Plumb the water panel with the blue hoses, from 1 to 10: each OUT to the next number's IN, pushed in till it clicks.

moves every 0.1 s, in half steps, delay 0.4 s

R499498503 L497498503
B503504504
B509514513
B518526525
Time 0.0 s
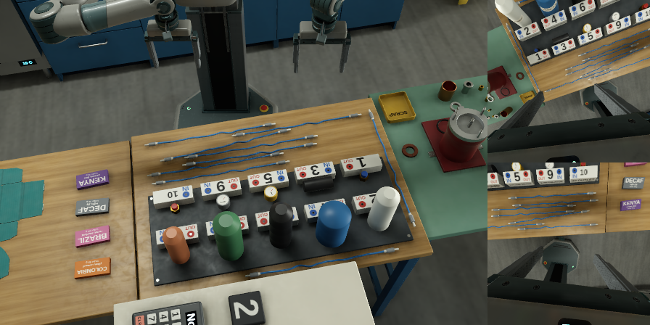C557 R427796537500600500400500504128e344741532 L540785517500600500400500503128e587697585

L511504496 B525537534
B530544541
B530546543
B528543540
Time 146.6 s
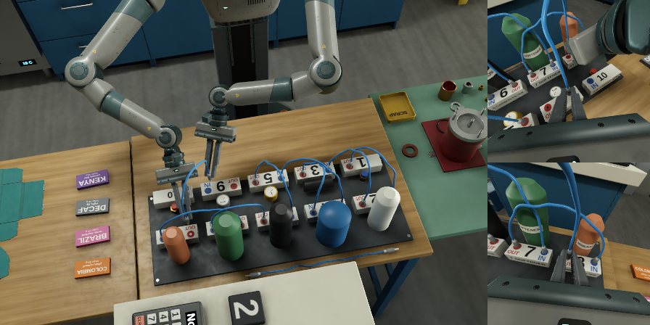C557 R434853423517561423403499477012e355786522 L450852462482570431404501526011e547793520

hold
hold
R503498503
hold
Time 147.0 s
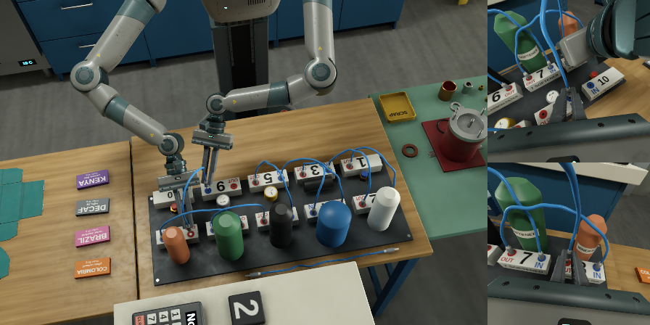C557 R435855418517559421402500479012e359789520 L448855458482569430403500526011e543795521

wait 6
R503496503
hold
hold
R501504502 L503504503
R501512502 L503512503501500502500e498502501
R501518502 L503516503
R501518502e511506494 L503516501
R499522503 L503518501
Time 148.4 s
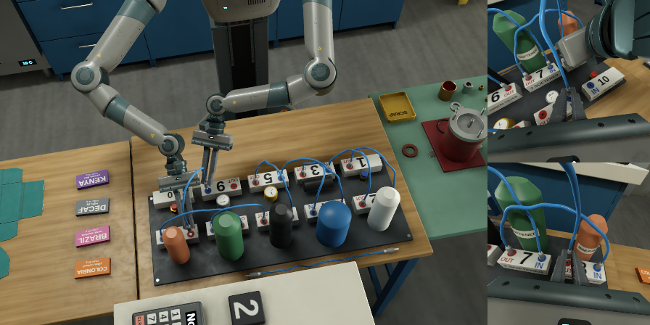C557 R436855418517559421402500479012e359790520 L448856458482569430403500526011e543796521

R499522503502500499500 L503522503502500499500
R501518504
R501508504 L501508504
hold
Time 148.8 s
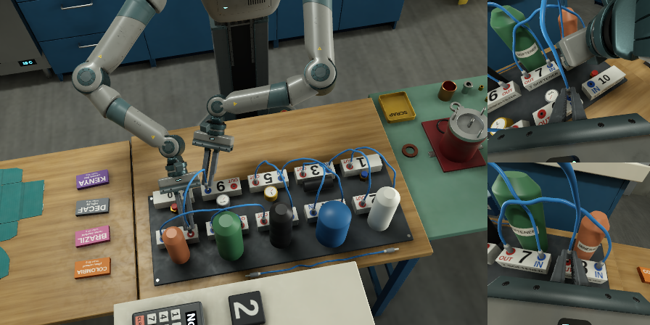C557 R436858418517559421402500479012e360791520 L448858458481569430403500526011e543796521

hold
R501512504503500501500 L503512501
R501522504 L503520503
R499532504505500503500 L503530503504500499500
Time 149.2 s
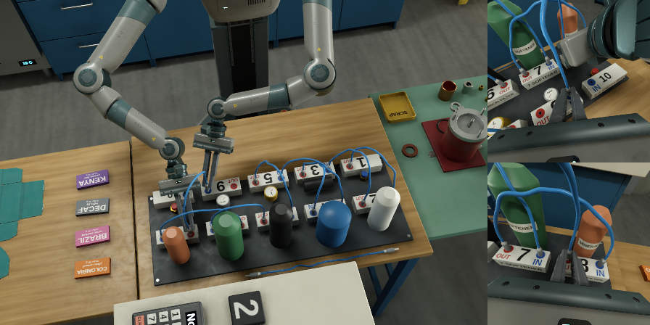C557 R436860418517559421402501479012e360792520 L448860458481569431403500526011e543797522

R499542504507500502500 L505538503508500498500
R497548505509500503500 L505546503
R498554507511500503500 L505548503510500497500
R496562508513502502500 L507554502511498496500
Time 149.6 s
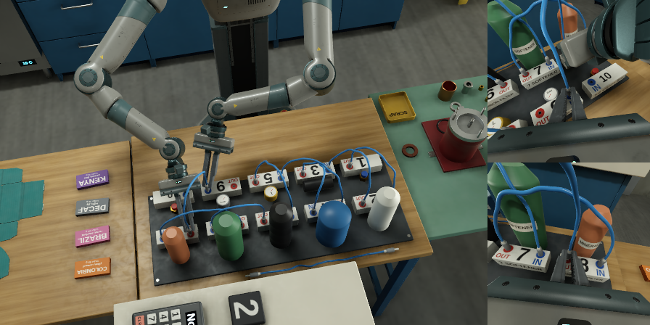C557 R436861418517559421402500479012e361792520 L448861458481569430403500526011e542798522

R496566508 L507558502
R498560507514500504500 L506558500
R496554508514500504500 L506548500e492502501
R497536505511500503500 L505530503510500497500
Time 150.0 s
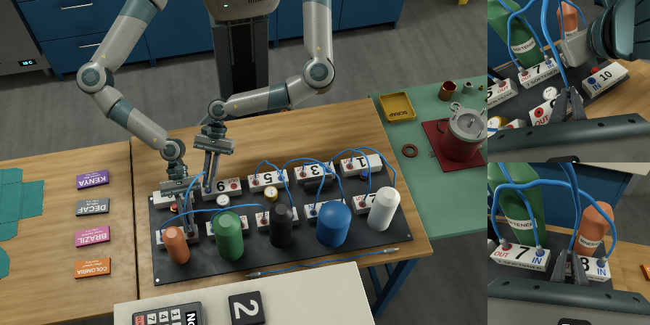C557 R436862418517559421402500479012e362794520 L448862458481568430403500526011e542800523

R501516504507500502500 L503512501506500498500
R501502504504500501500e495488497 L503500501504500499500
R503490501500500500500e495488497 L501492502500500500500
R503488501 L501490502
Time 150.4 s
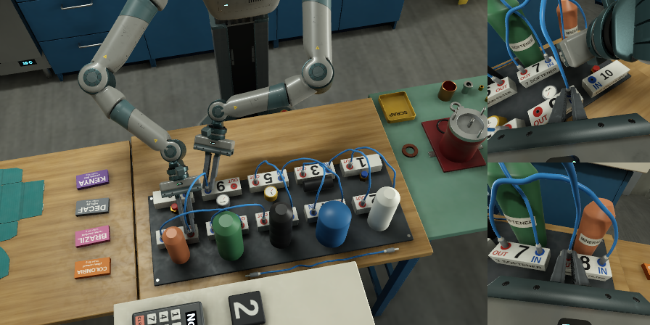C557 R436864418517559421402500479012e363795520 L448864458481569430403500526012e541800523

hold
hold
hold
R503488501497500499516 L501488502498500501516
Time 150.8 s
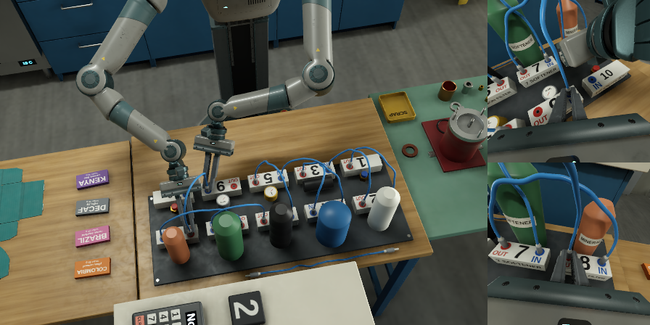C557 R436864418517559421402500479012e362794520 L448864458481569430403500526012e542800523

hold
L502496506
R501500504500500500500
R499498504 L503500503
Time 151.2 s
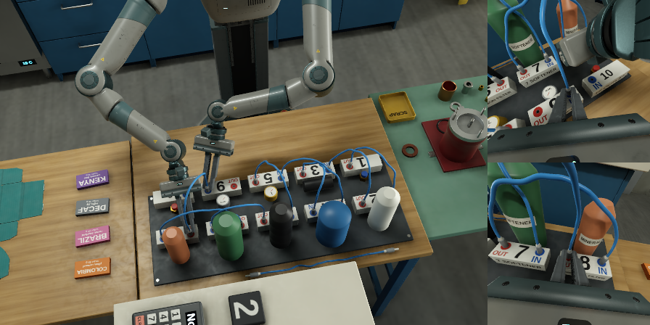C557 R436864418517560421402500479012e361793520 L448864458481569431403500526017e542799523

R498486520 L504488513
R492472540501498502500 L509474529
R479454566504494507500 L513452548
R466444584509488516500 L522434562501502497500e534472489
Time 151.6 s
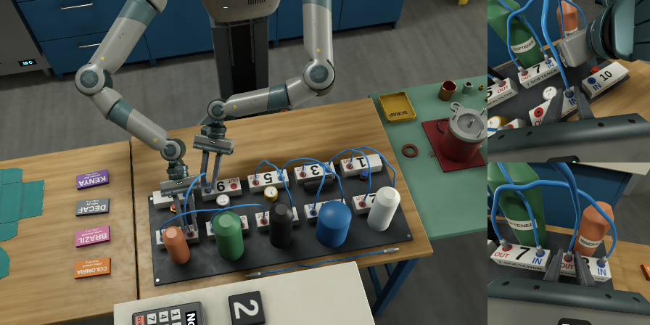C557 R436862418517559421402500479028e361793520 L448863458481569430403500526028e542799522

R457442589516480524500 L530422562504508494500e545452483
R455446588521476531500 L538418553508516491500e554434478
R454454584524472534500 L546420538510522486500
R455458584524470534500 L549422528513526483500
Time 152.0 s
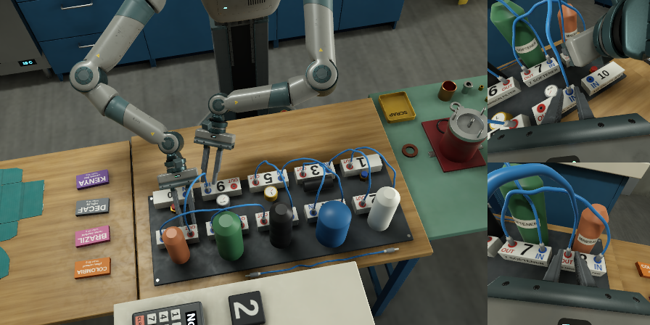C557 R434858424517560422403499478028e357791523 L449858463481569430403500526028e544798522

R455460584524470536500 L552424519515526482500
R456462586524470536500e466430517 L555426514517528482500
R456462586524470536500e471432516 L558428511517528482500
R456466586524470536500 L561428506515528482500
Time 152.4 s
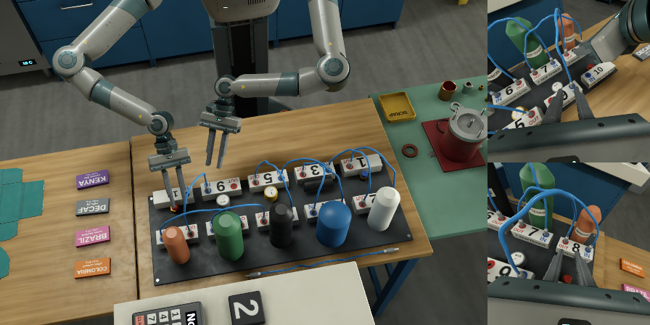C557 R427850438516570431407486465028e347779526 L455846471479573434406504534028e552790519

R458468585524470536500 L565432500515526482500
R462470584526470536500 L566434498515526482500
R465470581526470536500 L569436492515526482500
R466472578527470538500 L572438489515526482500e549420509
